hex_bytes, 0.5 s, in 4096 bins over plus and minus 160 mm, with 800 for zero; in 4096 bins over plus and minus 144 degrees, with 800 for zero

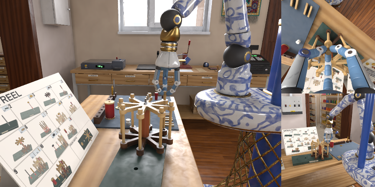R 93 198 703, -4 100 -3, -3 -3 -100, 10, tips 0 -12 146, 11 7 146, -12 7 146. Base. Camera 405, 0 28 96, 100 0 0

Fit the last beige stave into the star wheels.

815813885800800800FFF800800800800800800800800800800800800
